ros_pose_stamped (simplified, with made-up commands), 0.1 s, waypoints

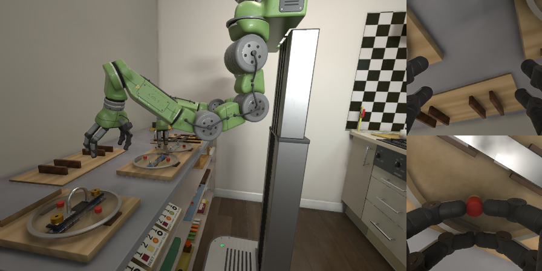R 521 -117 41, 0 0 -100, -50 86 0, 13, tips 18 -14 130, 18 15 130, -18 7 130, -18 -6 130. L 518 337 150, 32 -13 -94, 39 92 0, 96, tips 18 56 146, 18 -56 146, -18 -55 147, -18 56 147. Base. Camera 71 898 344, 20 -96 -22, -98 -21 3
right_pose: {position: {x: 0.5205, y: -0.1167, z: 0.0409}, orientation: {x: 0.260, y: -0.966, z: 0.002, w: 0.001}}
right_gripper: {position: 0.0128}
right_thumb: {thumb_x: 0.0182, thumb_y: -0.0138, thumb_z: 0.1297}
right_index: {index_x: 0.0184, index_y: 0.0151, index_z: 0.1304}
right_middle: {middle_x: -0.0184, middle_y: 0.0067, middle_z: 0.1303}
right_ring: {ring_x: -0.0184, ring_y: -0.0062, ring_z: 0.1300}
left_pose: {position: {x: 0.5182, y: 0.3367, z: 0.1502}, orientation: {x: 0.194, y: 0.965, z: -0.035, w: 0.172}}
left_gripper: {position: 0.0956}
left_thumb: {thumb_x: 0.0181, thumb_y: 0.0560, thumb_z: 0.1463}
left_index: {index_x: 0.0184, index_y: -0.0555, index_z: 0.1465}
left_middle: {middle_x: -0.0184, middle_y: -0.0554, middle_z: 0.1466}
left_ring: {ring_x: -0.0184, ring_y: 0.0556, ring_z: 0.1467}
base: {forward: 0.0000, left: 0.0000, turn_left: 0.000}

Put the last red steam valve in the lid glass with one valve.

right_pose: {position: {x: 0.5204, y: -0.1168, z: 0.0400}, orientation: {x: 0.262, y: -0.965, z: 0.002, w: 0.000}}
right_gripper: {position: 0.0162}
right_thumb: {thumb_x: 0.0182, thumb_y: -0.0162, thumb_z: 0.1297}
right_index: {index_x: 0.0184, index_y: 0.0170, index_z: 0.1303}
right_middle: {middle_x: -0.0184, middle_y: 0.0078, middle_z: 0.1297}
right_ring: {ring_x: -0.0184, ring_y: -0.0078, ring_z: 0.1294}
left_pose: {position: {x: 0.5184, y: 0.3367, z: 0.1502}, orientation: {x: 0.196, y: 0.965, z: -0.033, w: 0.171}}
left_gripper: {position: 0.0958}
left_thumb: {thumb_x: 0.0182, thumb_y: 0.0557, thumb_z: 0.1462}
left_index: {index_x: 0.0184, index_y: -0.0558, index_z: 0.1464}
left_middle: {middle_x: -0.0184, middle_y: -0.0558, middle_z: 0.1465}
left_ring: {ring_x: -0.0184, ring_y: 0.0554, ring_z: 0.1466}
base: {forward: 0.0004, left: -0.0005, turn_left: 0.000}
